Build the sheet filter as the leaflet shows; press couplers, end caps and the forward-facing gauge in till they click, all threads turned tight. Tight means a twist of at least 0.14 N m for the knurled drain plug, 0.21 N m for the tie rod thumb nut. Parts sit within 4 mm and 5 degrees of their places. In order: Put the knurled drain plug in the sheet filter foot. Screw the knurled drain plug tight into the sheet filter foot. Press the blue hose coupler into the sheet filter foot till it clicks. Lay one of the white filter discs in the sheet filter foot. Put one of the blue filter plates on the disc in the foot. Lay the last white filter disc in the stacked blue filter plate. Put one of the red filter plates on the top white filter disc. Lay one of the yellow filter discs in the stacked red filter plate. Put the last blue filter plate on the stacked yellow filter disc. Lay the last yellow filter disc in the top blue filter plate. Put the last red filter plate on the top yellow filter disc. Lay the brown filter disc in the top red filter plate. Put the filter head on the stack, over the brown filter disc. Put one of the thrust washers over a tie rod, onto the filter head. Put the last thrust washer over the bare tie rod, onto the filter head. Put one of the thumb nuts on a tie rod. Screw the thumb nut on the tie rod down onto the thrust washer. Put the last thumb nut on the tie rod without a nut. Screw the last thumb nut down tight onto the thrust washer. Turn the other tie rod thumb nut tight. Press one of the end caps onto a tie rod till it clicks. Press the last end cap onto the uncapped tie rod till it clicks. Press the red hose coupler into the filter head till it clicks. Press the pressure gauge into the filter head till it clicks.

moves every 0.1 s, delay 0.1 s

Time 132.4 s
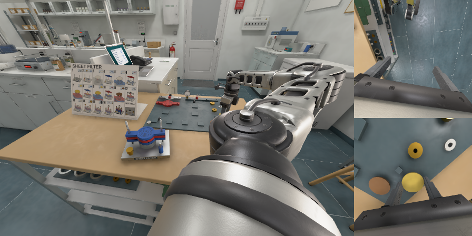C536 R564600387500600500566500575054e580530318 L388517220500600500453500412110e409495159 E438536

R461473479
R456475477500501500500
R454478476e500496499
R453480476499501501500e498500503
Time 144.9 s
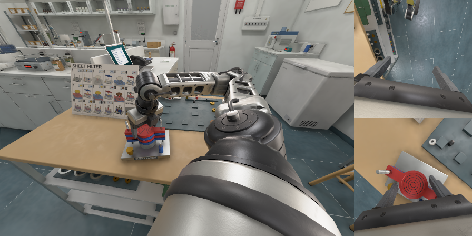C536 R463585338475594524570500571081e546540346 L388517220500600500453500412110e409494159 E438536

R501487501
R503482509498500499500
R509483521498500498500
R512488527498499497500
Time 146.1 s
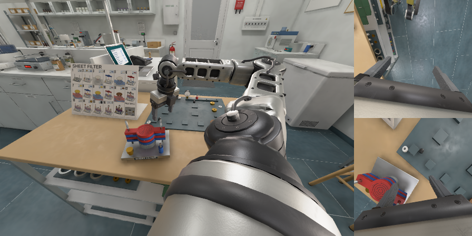C536 R482580359483597515569500573081e561531338 L388517220500600500453500412110e409495159 E438536

R534504507498500498500
R531505506498500497500
R527504506498499497500
R529504506498499498500
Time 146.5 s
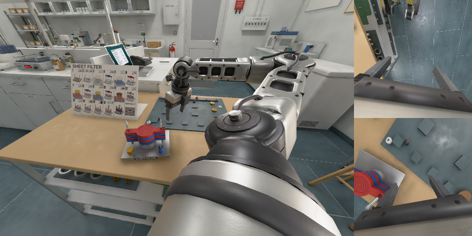C536 R496582361486598513568500573081e570526330 L388517220500600500453500412110e409495159 E438536

R535505507498500498500
R535505506498500497500
R528504505
R527504505498499498500
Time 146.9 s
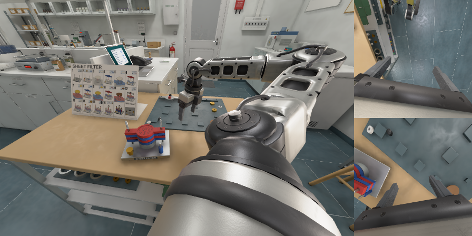C536 R509584364490599510568500573081e576522322 L388517220500600500453500412110e408495159 E438536

R535505508497499497500e510498486
R536505508498500497500e509499486
R528504506498500498500
R526503505498500498500
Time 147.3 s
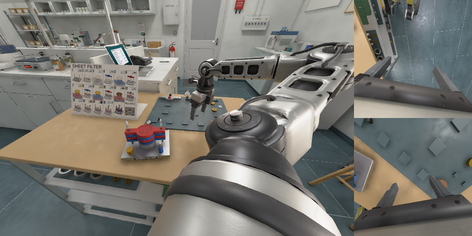C536 R523586367493600507567500574081e580520316 L388517220500600500453500412110e409494159 E438536

R533505506498500497500
R536505507498499497500
R532505506498499497500
R528505505
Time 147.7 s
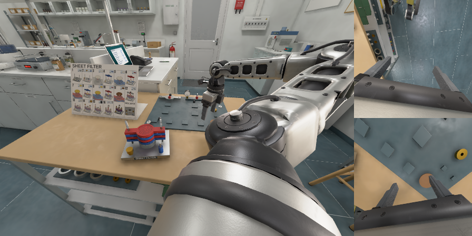C536 R537588369496600503567500575081e582519312 L388516220500600500453500412110e409494160 E438536

R527507505499500498500
R523511505498500498500e502504499
R515516504498500498500e501506502
R508514502499500498500
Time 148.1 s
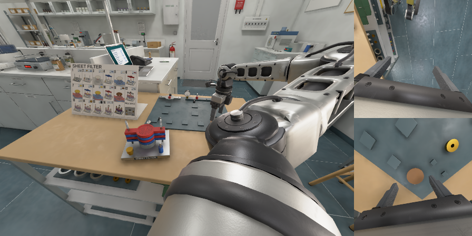C536 R547592371499600501567500575081e583520310 L388517220500600500453500412110e409495160 E438536

hold
hold
hold
R500500500
R500503500500500500489
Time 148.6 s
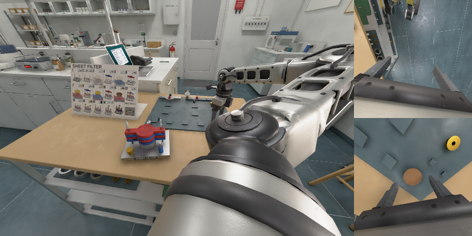C536 R549595371500600500567500575081e583521311 L388517220500600500453500412110e409495159 E438536

R499508500
R499512501
R499514501
R499513501
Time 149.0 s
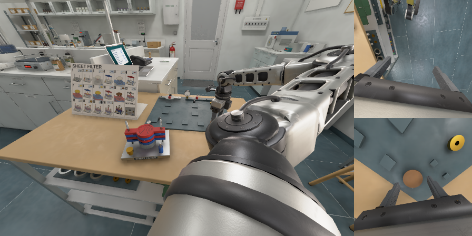C536 R548599372500600500567500575070e582521312 L388517220500600500453500412110e409494159 E438536

R499511500
R500507500
hold
hold
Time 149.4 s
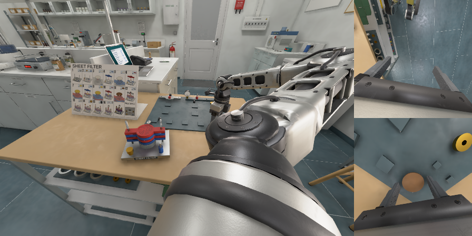C536 R548602372500600500567500575070e582522313 L388517220500600500453500412110e409494159 E438536

hold
R500500500500500500460
R500500500500500500460
R500500500500500500460
R500500500500500500490
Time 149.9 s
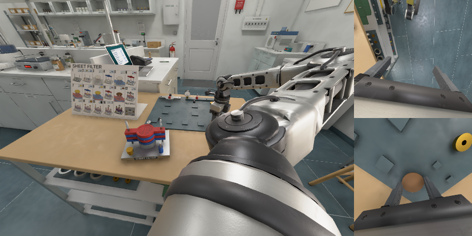C536 R548602372500600500567500575054e582522313 L388517220500600500453500412110e409494159 E438536

R500495500500500500490
R500487500500500500490
R496475498
R490462495e503494492
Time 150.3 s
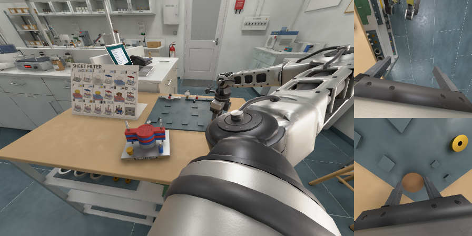C536 R548599372500600500567500575054e582521313 L388517220500600500453500412110e409494159 E438536

R485462494500501500500
R482475493
R478487491
R472490489
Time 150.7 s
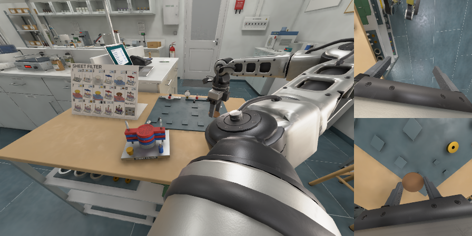C536 R541585369500600500567499574054e583518311 L388517220500600500453500412110e409494159 E438536

R469490488500501500500
R469490488
R471491489
R474493490
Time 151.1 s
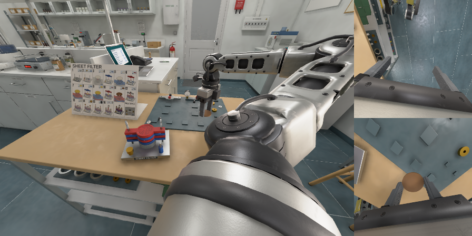C536 R528581364501600501568499573054e581517314 L388517220500600500453500412110e409494159 E438536

R473492489499501500500e494505512
R468490487e491507516
R468490487
R475492490
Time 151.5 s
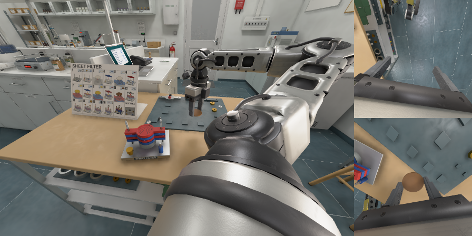C536 R516577359501600500569500573054e577519320 L388517220500600500453500412110e409494159 E438536

R475492490500501501500
R468490487
R467490487
R474493490
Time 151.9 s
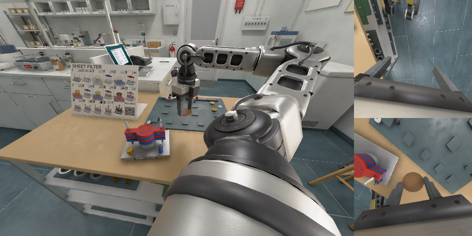C536 R503573354500600500569500572054e572521327 L388517220500600500453500412110e409494160 E438536

R476493490500501500500
R469490487
R467490487
R472492489
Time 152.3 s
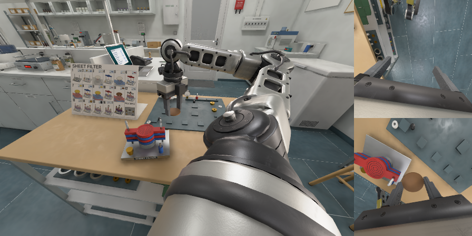C536 R491569349500600500570500572054e562527336 L388517220500600500453500412110e409494160 E438536

R475492489
R473491488500501500500
R471491487e458522517
R471492487e462510513
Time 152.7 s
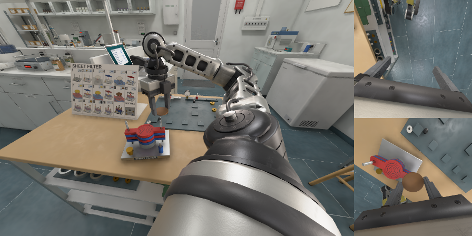C536 R478565343500600500570500571054e543540347 L388517220500600500453500412110e409494159 E438536

R474493488500501500500e469499509
R477498490e476497506
R480509491e485499504
R484528493e495502501
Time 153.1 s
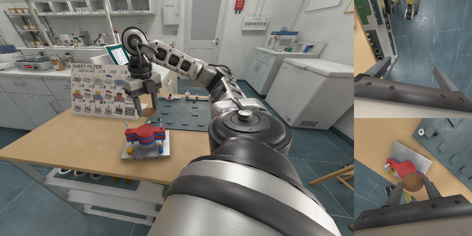C536 R468564339501600500571499570054e534540349 L388517220500600500453500412110e409494159 E438536

R488539495500501501500
R494535497
R498523499
R500511500500500500500
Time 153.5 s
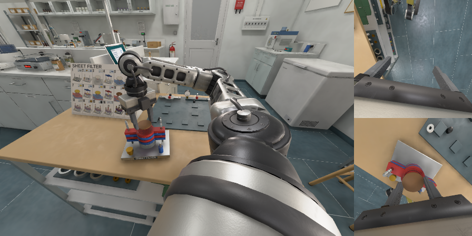C536 R464578338500600500572500570054e532541349 L388516220500600500453500412110e409494159 E438536

hold
hold
R500503500
R500507500
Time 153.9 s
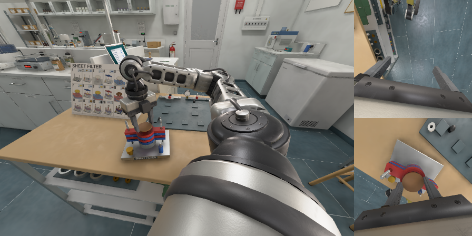C536 R464580338500600500572500570054e533542349 L388517220500600500453500412110e409494160 E438536

R500509500
R500507500
R500504500
hold
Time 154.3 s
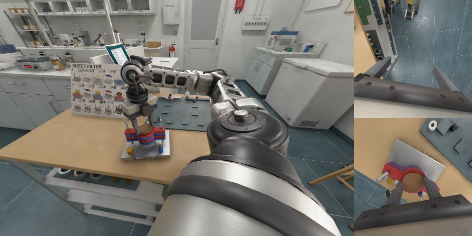C536 R464583338500600500572500570054e534542349 L388517220500600500453500412110e409494160 E438536

hold
hold
R500500500500500500532
hold
hold
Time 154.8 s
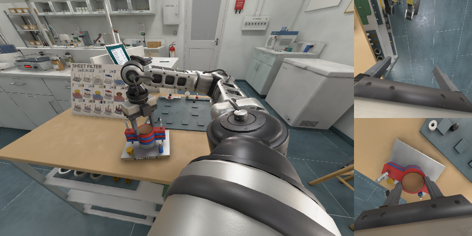C536 R464583338500600500572500570075e534542349 L388517220500600500453500412110e409494160 E438536

hold
R500496502
R501490505501501501500
R503488517503501503500
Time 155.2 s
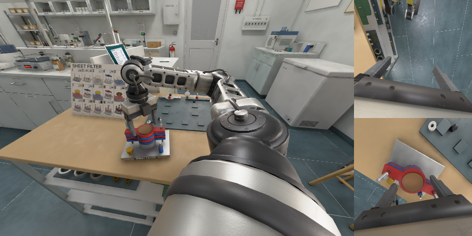C536 R464582338500600500572500570086e534542349 L388517220500600500453500412110e409494160 E438536

R506491535506502504500
R508497549507502505500
R509502553507502505500
R510504553507502505500
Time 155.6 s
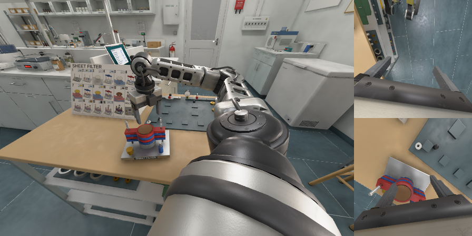C536 R467579354494599508574499568086e539540348 L388517220500600500453500412110e409494160 E438536

R509505553507502505500
R509507553508502505500
R509508553508502505500
R509508553508502505500
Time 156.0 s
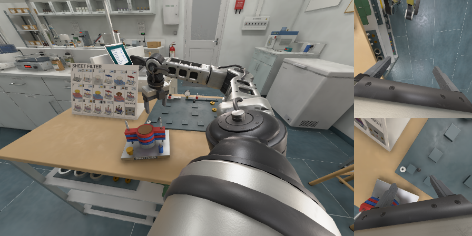C536 R471582377487597519576497565086e546539346 L388517220500600500453500412110e409494159 E438536

R509509553508502505500
R509509553508502505500
R509509553508502505500
R509509553508502505500
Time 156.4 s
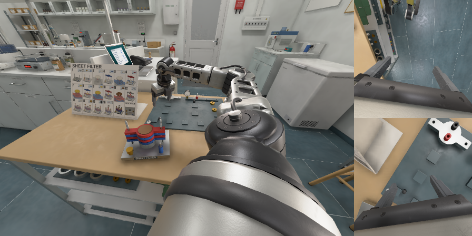C536 R475585400481594530578496562086e547539345 L388517220500600500453500412110e409494160 E438536

R509509552508502505500
R508509552508502505500
R508509553508502505500
R508509553508503505500
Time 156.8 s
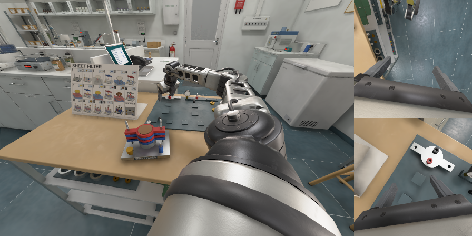C536 R480589422476588541580494560086e543541347 L388517220500600500453500412110e409494160 E438536

R508509552508503505500e471507506
R506507544507502504500e469506504
R504504532506501503500
R502503518
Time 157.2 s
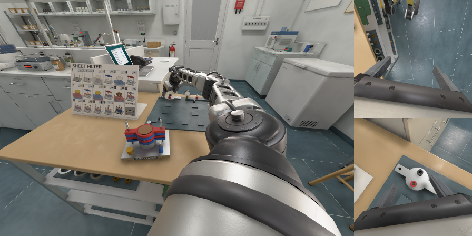C536 R484593442472582550582493556086e531545349 L388517220500600500453500412110e409494159 E438536

hold
R499500501
hold
hold
R498509502
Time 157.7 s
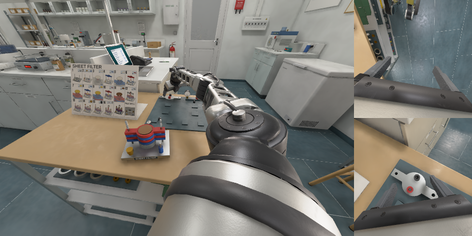C536 R484593445472581551582493556086e526546350 L388517220500600500453500412110e409495159 E438536

R498517504
R498519503
R500516501501500500500
R500509500
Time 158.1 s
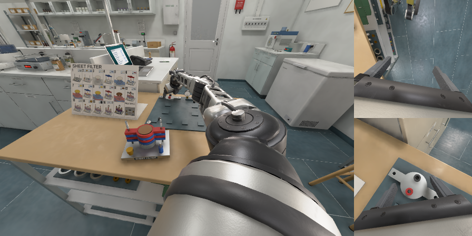C536 R483599446472581551582493556086e522548350 L388517220500600500453500412110e409494159 E438536

hold
hold
R500500500500500500460
R500500500500500500460
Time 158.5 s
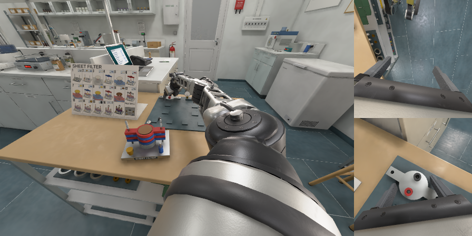C536 R483601446472581552582493556086e522549350 L388517220500600500453500412110e409494159 E438536

R500500500500500500460
R500500500500500500490
R500498500500500500490
R499492497500500500490
R498485492500499500500
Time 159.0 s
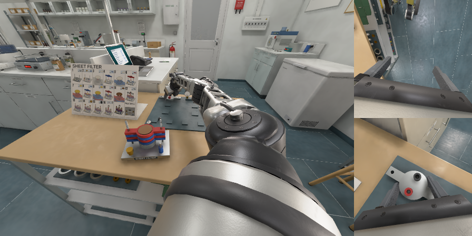C536 R483601446472581552582493556071e522549350 L388517220500600500453500412110e409494159 E438536

R497481484
R496483477500498501500
R495485472
R495485470500498500500
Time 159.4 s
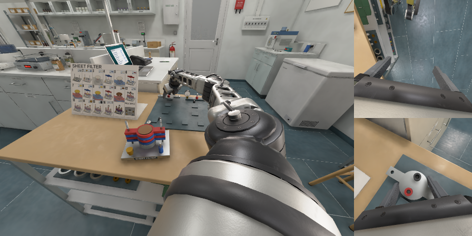C536 R482595440471581551582493557071e533546349 L388517220500600500453500412110e409494159 E438536

R494485467500498500500
R494486466500498501500
R494487470500498501500
R495488474500498500500
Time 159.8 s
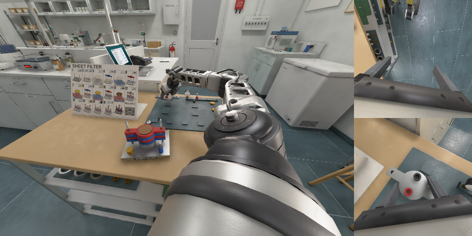C536 R480590426470581550580493560071e545541346 L388517220500600500453500412110e409494159 E438536

R494486470500498500500
R493484465501498501500
R494486469501498500500
R495489475500498500500
